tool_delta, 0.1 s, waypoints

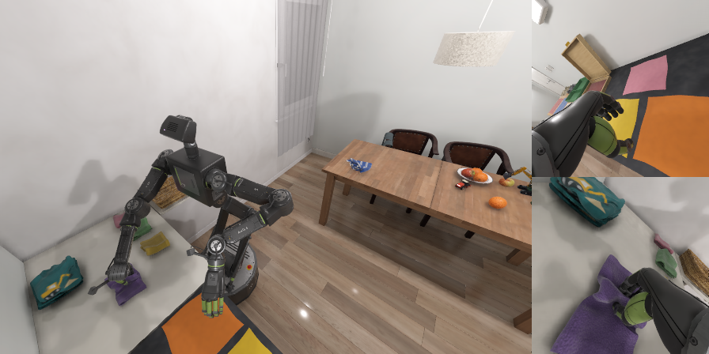R -747 995 515, -1 100 0, -76 -1 65, 10, tips 16 39 122, 21 63 125, 4 64 125, -13 59 122, -27 60 109. L -229 812 335, -2 99 -14, 6 14 99, 51, tips 15 -14 124, 21 -80 125, 4 -80 125, -13 -80 122, -28 -82 110. Base. Camera 1774, -2 58 81, 100 4 0

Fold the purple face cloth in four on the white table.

R499499459501500500490t501513495i500490497m500494498r500500500l500501500 L500500500500500500501t500500500i500500500m500500500r500500500l500501500 B500500500
